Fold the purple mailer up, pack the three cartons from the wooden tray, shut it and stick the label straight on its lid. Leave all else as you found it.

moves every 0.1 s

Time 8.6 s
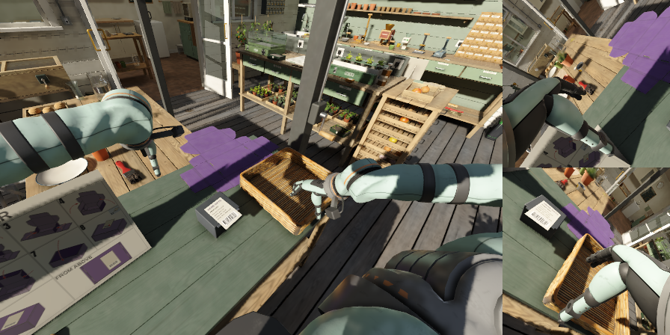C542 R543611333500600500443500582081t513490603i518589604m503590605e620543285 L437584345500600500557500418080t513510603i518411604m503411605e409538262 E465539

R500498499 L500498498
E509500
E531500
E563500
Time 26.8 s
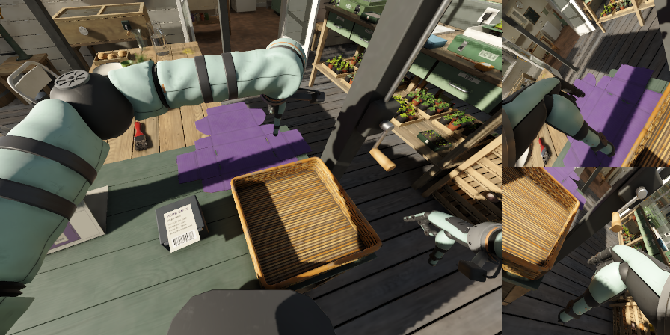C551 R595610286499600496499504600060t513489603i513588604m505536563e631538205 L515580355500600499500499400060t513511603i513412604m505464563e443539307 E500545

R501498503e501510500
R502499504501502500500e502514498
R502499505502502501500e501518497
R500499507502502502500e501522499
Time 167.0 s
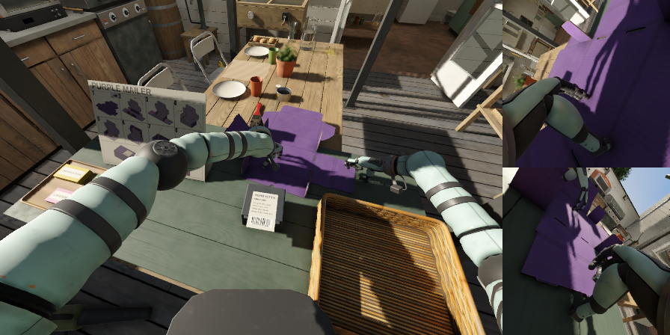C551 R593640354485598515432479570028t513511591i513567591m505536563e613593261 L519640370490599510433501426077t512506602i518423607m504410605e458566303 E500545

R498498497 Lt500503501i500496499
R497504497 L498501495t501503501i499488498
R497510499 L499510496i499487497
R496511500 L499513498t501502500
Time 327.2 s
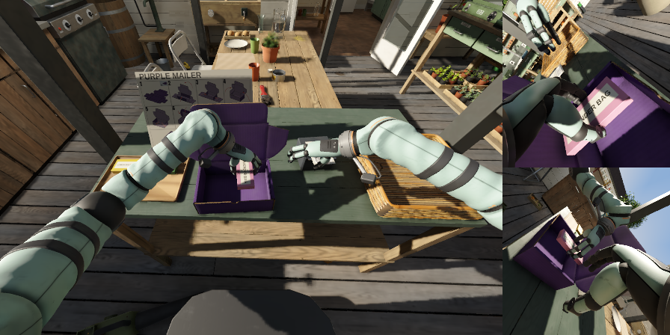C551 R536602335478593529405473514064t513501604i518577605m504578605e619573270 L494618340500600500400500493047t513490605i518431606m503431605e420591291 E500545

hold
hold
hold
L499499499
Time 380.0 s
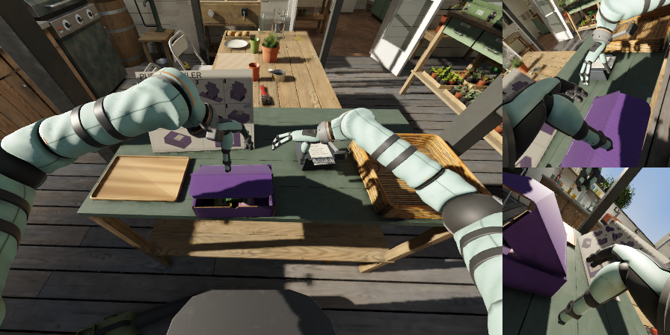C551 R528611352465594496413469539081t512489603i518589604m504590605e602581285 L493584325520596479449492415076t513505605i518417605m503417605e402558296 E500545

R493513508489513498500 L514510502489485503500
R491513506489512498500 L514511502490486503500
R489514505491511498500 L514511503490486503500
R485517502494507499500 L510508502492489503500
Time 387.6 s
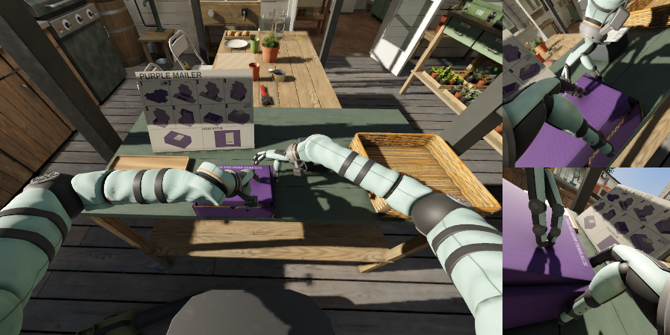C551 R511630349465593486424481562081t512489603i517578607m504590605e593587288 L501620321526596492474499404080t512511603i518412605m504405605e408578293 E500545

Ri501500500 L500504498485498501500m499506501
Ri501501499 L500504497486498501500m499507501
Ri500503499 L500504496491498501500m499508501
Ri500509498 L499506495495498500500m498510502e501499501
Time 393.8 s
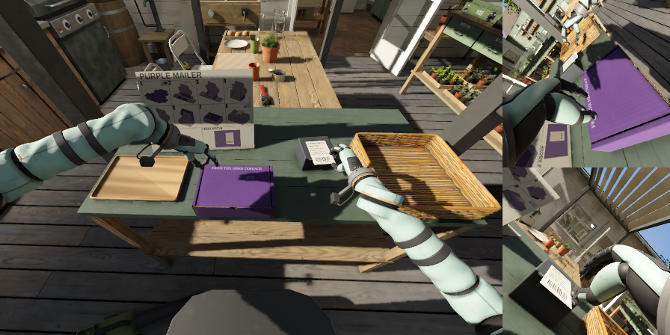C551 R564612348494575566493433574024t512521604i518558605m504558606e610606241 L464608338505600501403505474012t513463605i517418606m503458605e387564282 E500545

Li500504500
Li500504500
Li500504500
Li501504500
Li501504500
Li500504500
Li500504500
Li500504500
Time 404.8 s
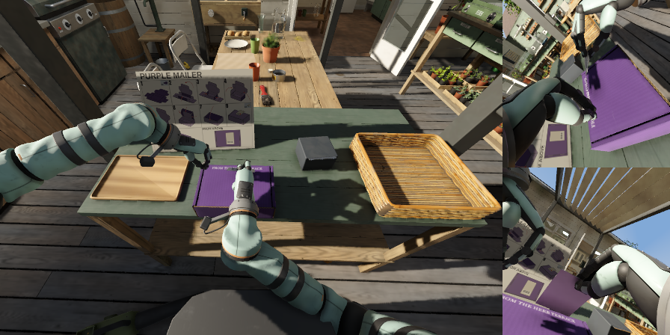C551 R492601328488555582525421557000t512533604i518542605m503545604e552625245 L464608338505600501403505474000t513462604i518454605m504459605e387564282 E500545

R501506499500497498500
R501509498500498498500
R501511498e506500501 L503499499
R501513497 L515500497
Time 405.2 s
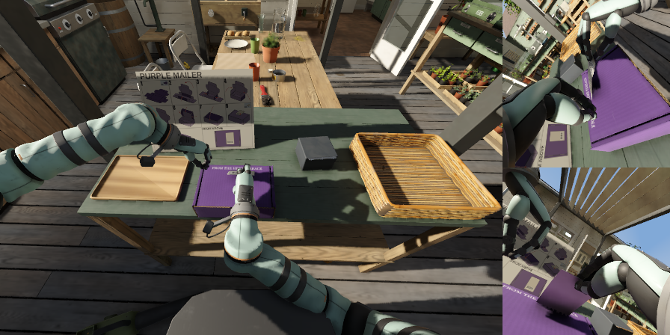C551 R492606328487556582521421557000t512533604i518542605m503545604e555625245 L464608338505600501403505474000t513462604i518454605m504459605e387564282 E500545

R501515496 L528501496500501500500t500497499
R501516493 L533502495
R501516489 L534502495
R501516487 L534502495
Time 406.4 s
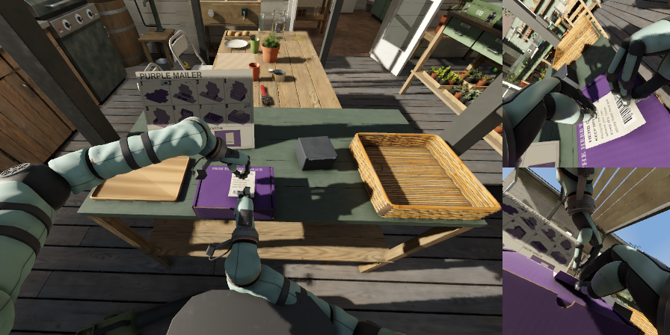C551 R492620320487556582521421557000t512533604i518542605m503545604e559626237 L492616335505600501403505476000t513462604i518454605m504459605e404571293 E500545

hold
hold
hold
hold
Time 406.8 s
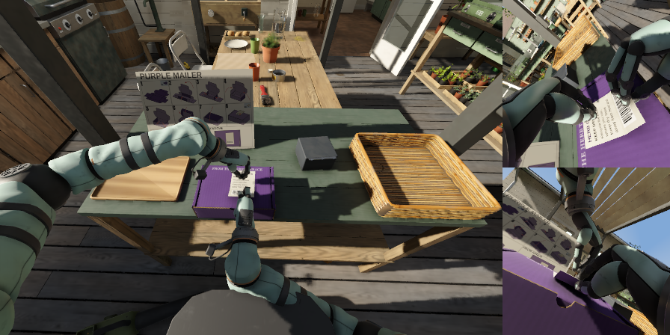C551 R492620320487556582521421557000t512533604i518542605m503545604e559626237 L492616335505600501403505476000t513462604i518454605m504459605e404572293 E500545

L501498499
hold
R501499499
hold
hold
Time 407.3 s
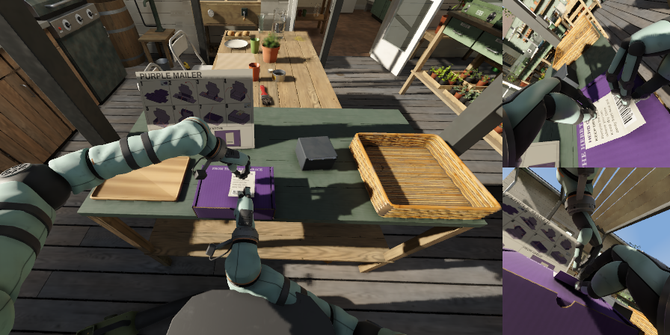C551 R492620320487556582522421557000t512533604i518542605m503545604e559626237 L492616335505600501403505476000t513462604i518454605m504459605e404571293 E500545

L501506498
L502513498
L503516498
L503514498
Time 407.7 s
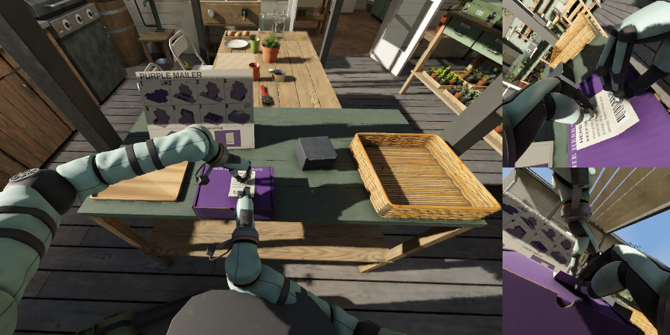C551 R492620320487556582521421557000t512533604i518542605m503545604e559626237 L492621334505600501403505476000t513462604i518454605m504459605e405575293 E500545

L501508498
Lt500492496i499506498m500503498
Rt500506498i500497499 Lt502482491i498513495m500506496
Lt504472484i498520490m501510494
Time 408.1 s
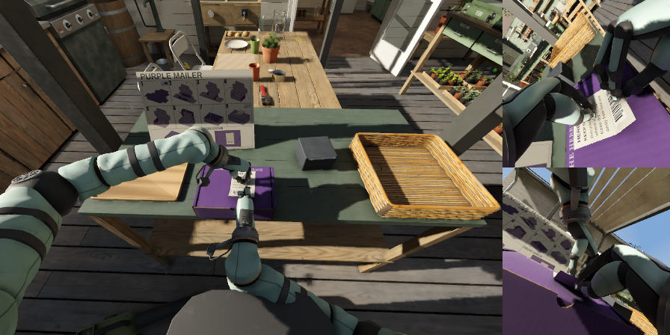C551 R492620321487556582521421557000t512533604i518542605m503545604e559626238 L492623334505600501403505476000t512460603i517455605m503460604e405575293 E500545

Rt500504499 Lm501509495
Rt500501500i500499500m500499500
Rt500499500i500501500m500501500 Lt505477486m502507496
Rt500498500m500502500 Lt505479487i499516491
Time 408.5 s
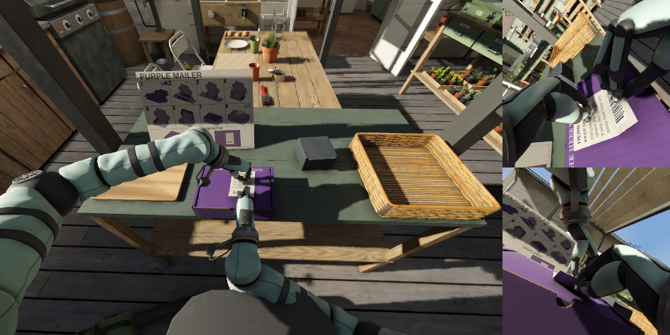C551 R492620320487556582522421557000t512532604i518542605m503545604e559626237 L493623334505600501403506476000t511455602i518457604m503461604e405576293 E500545

Rt500498500i500502500m500503500 Li498517491
Rt500497500i500503500m500503500 Lt505479487
Rt500494500i500508500m500506500
Rt500493500i500509500m500505501
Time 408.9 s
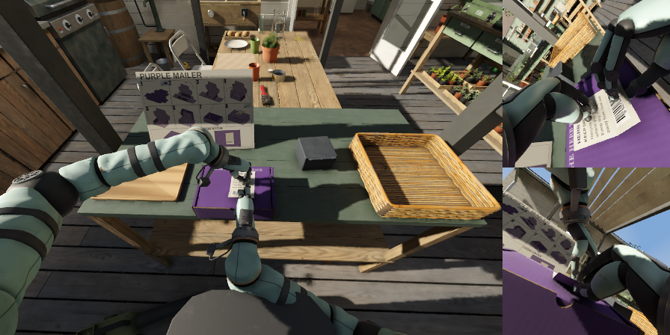C551 R492620320487556582522421557008t512527604i518547605m503550604e559626237 L493623334505600501403506476000t513454601i519457604m504461604e405576293 E500545

Rt501493500i500508500m500504501 Lt503486492i498512495m500505497
Rt501495500m500502501 Lt501494496i499506498m499503499
Rt502496500 Lt500502500i499500501m499500501
R500497499m500501500 Lt499506501i498496502m500498501
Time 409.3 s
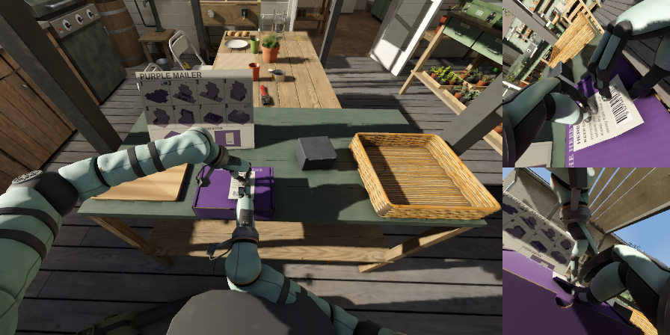C551 R492620321487556582522421557018t512522604i518553605m503553605e559626237 L493623334505600501403505476000t512455601i519459604m503461604e405576293 E500545

R500495499 Li499496502
Rt502499500 Lt499504501i500497501
Rt502500500 Lt499504501
Rt502501500 Li501497502
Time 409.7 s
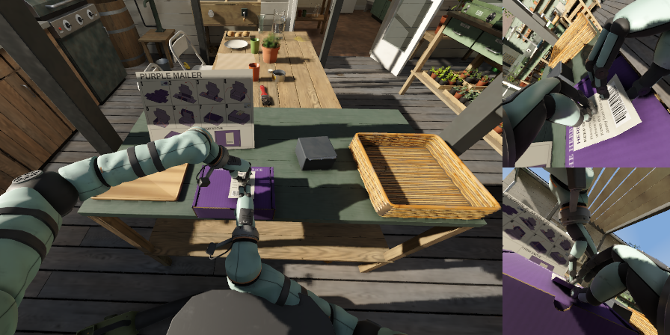C551 R492620321487556582522421557019t512521604i518553605m503553605e559626238 L492623334505600501403506476000t512457601i519459604m503461604e405576293 E500545

Lt498505500i501496502m500499501
R500499499t500503500 Li502496502
R500499498 Lm499498502
R501498490t499503500e503500497 Li502495502
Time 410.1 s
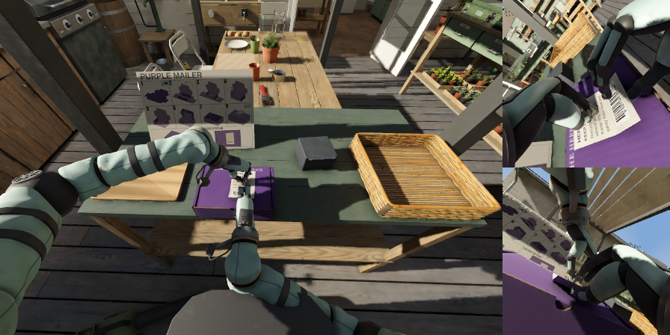C551 R492620320487556582521421557017t513524604i518553605m503553605e559626237 L492623334506600501403506476000t512458600i520459605m503462604e405576293 E500545

R501497482 Lt497504501
R504496479 Lt497504500i502494501
R509494480
R522489487
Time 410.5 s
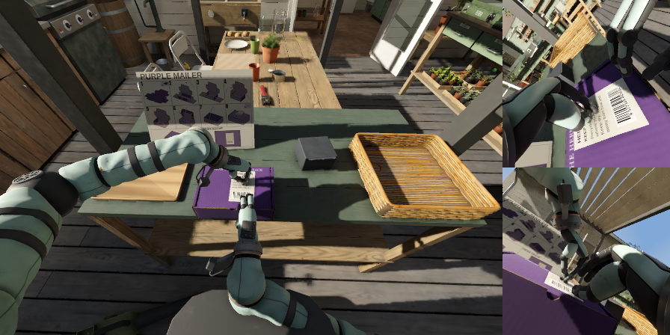C551 R495618311487556582521421557015t513525604i518553605m503553605e562627232 L493623335505600501403506476000t512459599i520459604m503462604e405576293 E500545

R535486494 Lt496504501i502494502
R541484497500500500500e536496494
R539484498e534495496
R524490498
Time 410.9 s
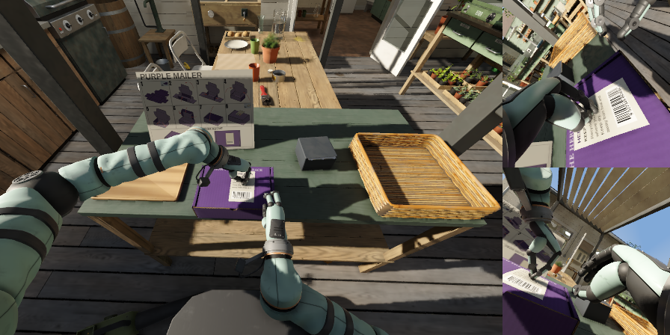C551 R511612310487556582521421558015t513525604i518553605m503553605e575625229 L492623335505600501403505476000t512459599i520459604m503462604e405576293 E500545

R508496499
hold
Lt496505500i503493502
hold
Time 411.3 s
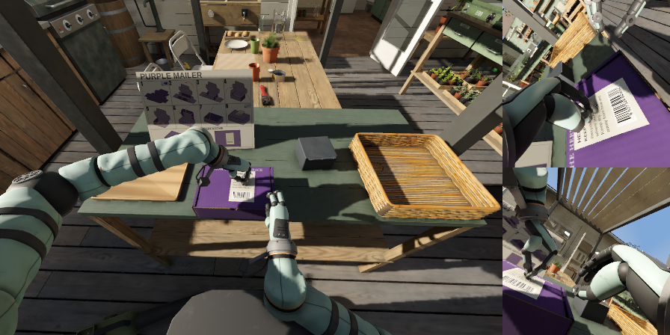C551 R512611310487556582521421557015t513525604i518553605m503553605e577625228 L492623335505600501403506476000t512459598i520458604m503462604e405576293 E500545

hold
Lt496504501
R500499500
Lm500497501
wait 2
R517493505t500493500i500507500m500507500 L501502498500493500500t496506502i502491503m499493502
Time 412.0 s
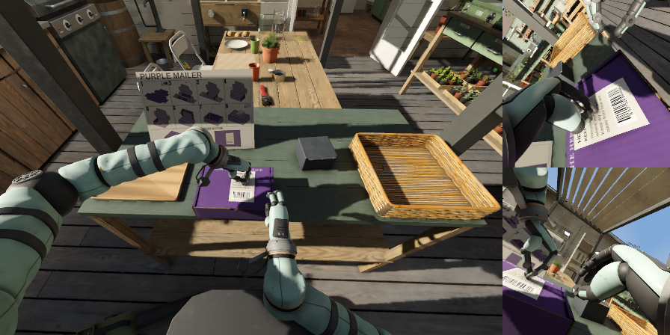C551 R512611310487556582521421557015t513525604i518553605m503553605e577625228 L492623334505600501403506476000t512460598i521458604m503462604e405576293 E500545

R533486512t500488500i500513500m500512500 L501502498500486500500t495521505i503478504m498478505
R539484514e532490506 L501502498500483501500t494543505i502460502m499460504
R540484514e532488507 L501502498499483501500t496543503i502458500m500462502
R540484515e531486505 L501503498499483501500t502529500i498467496m501465498
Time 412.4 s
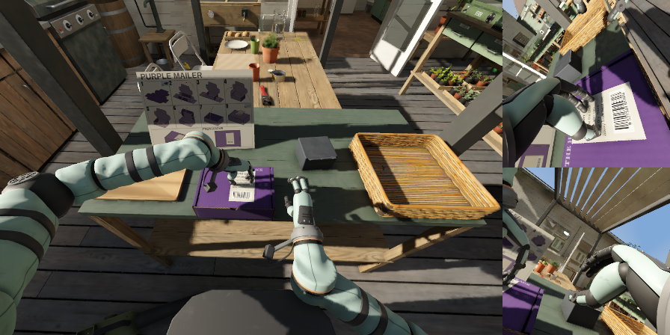C551 R527605316487556582521421558038t513514604i518565605m503565605e590621231 L492622334505600502411505455049t506492604i523426608m502434607e404576292 E500545

R536485513e528486504 L500504498500483500500t503519498i498486497m502474497
R522489507 L500502498500483500500t502508499i497496499m502478495
L500500498500483501500t501503500m502486496
L500499497500483500500t505499501i498502501m500499500
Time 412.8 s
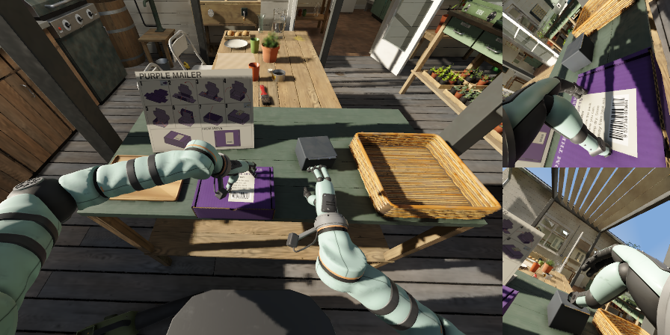C551 R537601320487556582521421558040t513513604i518566605m503565605e598617231 L492623333503600503425504434080t509509603i520412605m504406603e404579290 E500545

L500499497500483500500m499507502
L500499497500483500500t506498501m499509503
L501498498501483500500t506498501
L501499498501483500500t505497501i499500500m500504501
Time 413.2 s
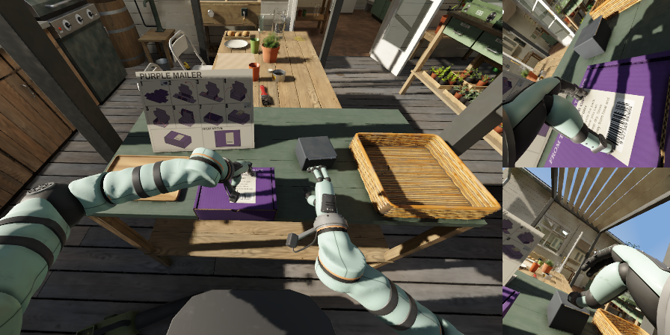C551 R537601320487556582521421557040t513513604i518566605m503565605e597617231 L492623333503600504445505417080t513508603i519414605m504413605e407582290 E500545

L500499498500483500500t504496501i499500500
L500499498500483500500
L500500498500484500500t501497501
L500500498500490500500t500497500m499501500
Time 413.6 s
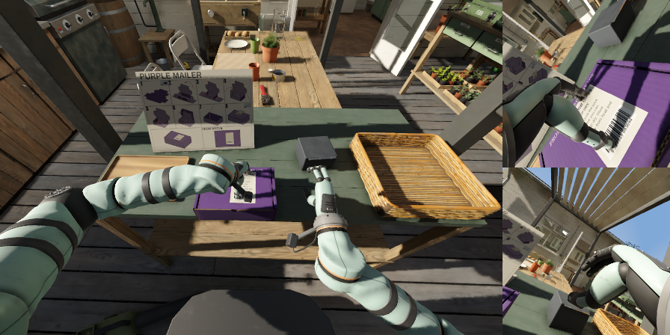C551 R537601320487556582521421557040t513513604i518566605m503565605e597617231 L492623332502600504468505406078t516505604i518415605m504414605e411586290 E500545

L500500497
Lt500498500
L500500498t500498500
L500500498
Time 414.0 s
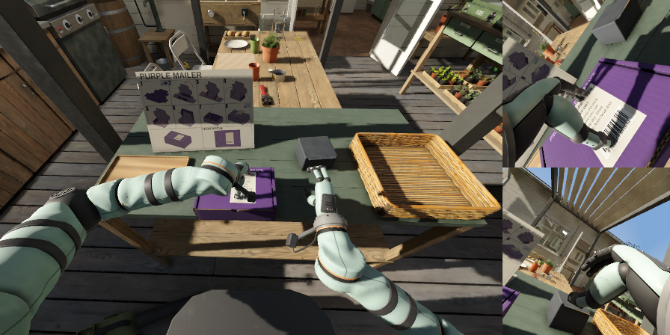C551 R537601320487556582521421557040t513513604i518566605m503565605e597617231 L492623332502600504471505405077t514504604i518415605m503414605e412587290 E500545

L500500497
Lt500499500
hold
L499500498
hold
L500500497
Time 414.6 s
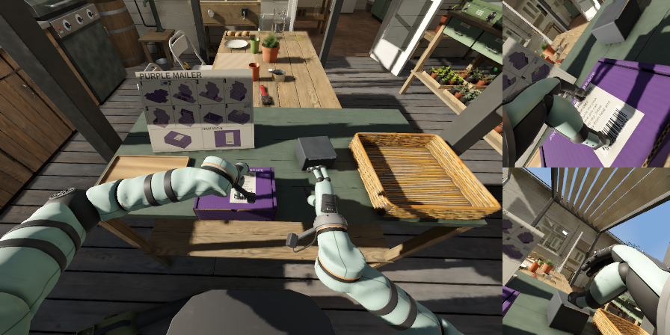C551 R537601320487556582521421557040t513513604i518566605m503565605e597617231 L492623331502600504471505405075t514502604i518415605m503415605e412587290 E500545

hold
hold
hold
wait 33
L499492498
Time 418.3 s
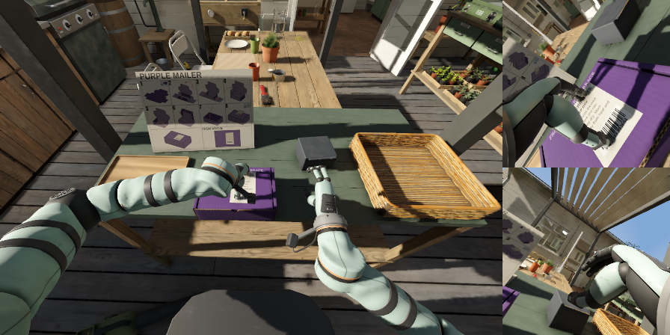C551 R537601320487556582521421557040t513513604i518566605m503565605e597617231 L492623331502600504471504405075t514502604i518415605m503415605e412587290 E500545

L499482499
L497471499t499503501
L491465499t499504500
L476471499t499504500
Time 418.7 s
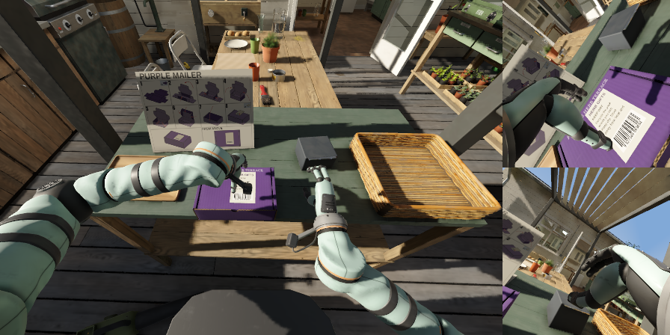C551 R537601320487556582521421557040t513513604i518566605m503565605e597617231 L489611331502600505470505405078t513505605i518415605m503415605e410582292 E500545

L462479500
L455485500
L453488501
L453489501
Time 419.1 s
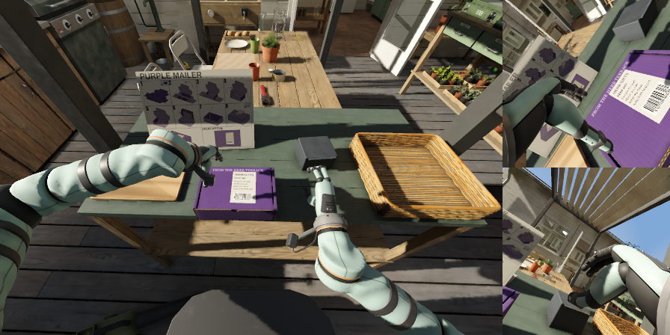C551 R537601320487556582521421557040t513513604i518566605m503565605e598617231 L470605331502600505470505405080t513507604i518415605m503415605e394575285 E500545

L453489500
L453489500500500501500
L457490500
L474493500
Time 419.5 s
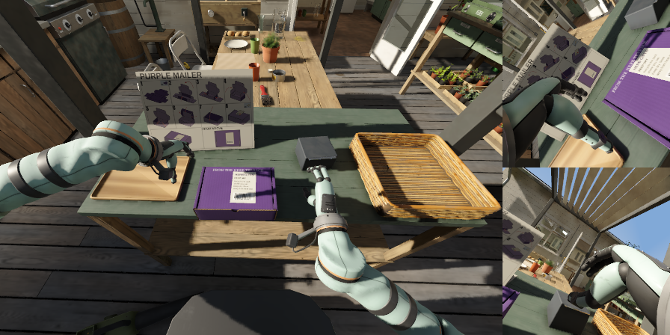C551 R537601320487556582521421557040t513513604i518566605m503565605e598617231 L451601332502600505470505405080t512507604i518415605m503415605e379567272 E500545

L492497500
hold
hold
hold
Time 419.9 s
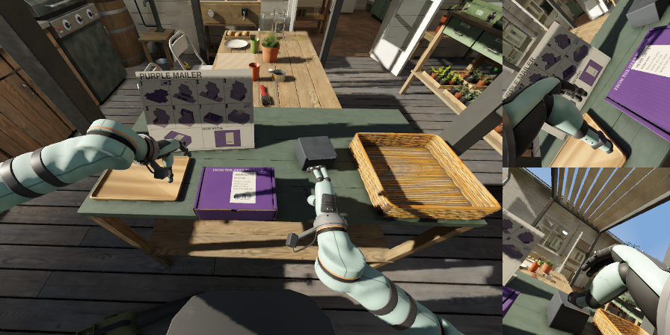C551 R537601320487556582521421557040t513513604i518566605m503565605e597617231 L450601332501600505470505405080t513507604i518415605m503415605e378565270 E500545

hold
hold
hold
hold
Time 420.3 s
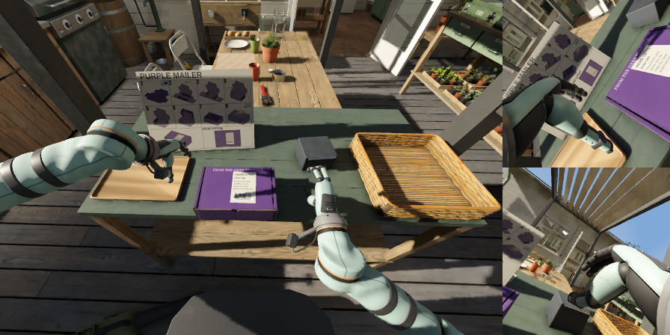C551 R537601320487556582521421557040t513513604i518566605m503565605e598617231 L450601332501600505470505405080t513507604i518415605m503415605e378565271 E500545

hold
hold
hold
hold
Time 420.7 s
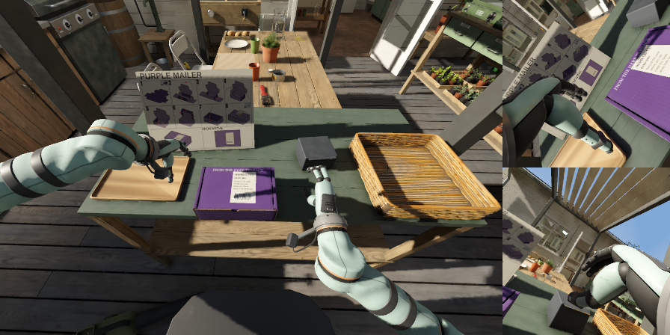C551 R537601320487556582521421557040t513513604i518566605m503565605e598617231 L450601332501600505470505405080t513507604i518415605m503415605e378565270 E500545

done
